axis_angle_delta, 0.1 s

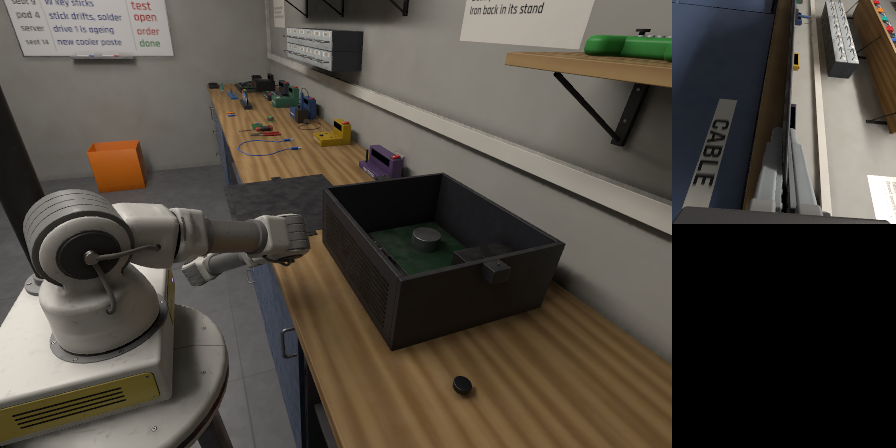R 294 528 -11, 71 71 1, -1 0 100, 3. Camera 184 -477 562, 32 81 -49, 94 -35 3

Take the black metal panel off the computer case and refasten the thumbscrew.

position: 0.0 -0.1 0.0; rotation: -0.42 0.91 0.00 0.5; gripper: 1.5
